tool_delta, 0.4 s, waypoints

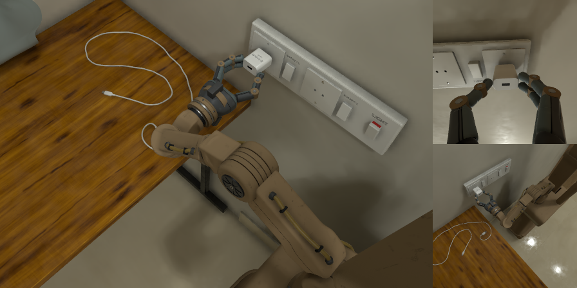R 97 725 624, 68 -8 73, -73 1 68, 40, tips 0 -27 121, 10 27 122, -10 28 123. Camera 932, 3 85 52, 100 -4 0

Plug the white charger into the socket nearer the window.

R495500485501509501510t500495501i500505500m500504500
